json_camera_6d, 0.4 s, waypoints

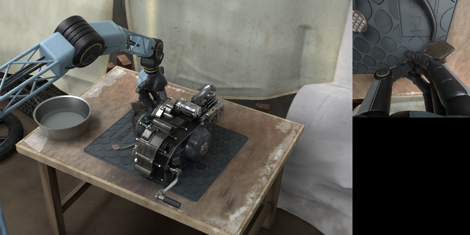R -84 -52 2115, 5 73 68, -81 -37 46, 0, tips 0 -7 174, 30 -8 173, 0 15 181, -30 -6 173. Camera 1810, 2 -80 -59
{"arm": {"position": [-0.084, -0.052, 2.115], "rotation": [-0.588, 0.571, -0.573, -0.807, -0.369, 0.461], "gripper": 0.000, "thumb": [0.000, -0.007, 0.174], "index": [0.030, -0.008, 0.173], "middle": [0.000, 0.015, 0.181], "ring": [-0.030, -0.006, 0.173]}}

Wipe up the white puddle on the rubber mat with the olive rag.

{"arm": {"position": [-0.083, -0.064, 2.134], "rotation": [-0.588, 0.572, -0.572, -0.807, -0.367, 0.463], "gripper": 0.000, "thumb": [0.000, 0.010, 0.165], "index": [0.030, -0.010, 0.172], "middle": [0.000, -0.008, 0.171], "ring": [-0.030, -0.008, 0.172]}}
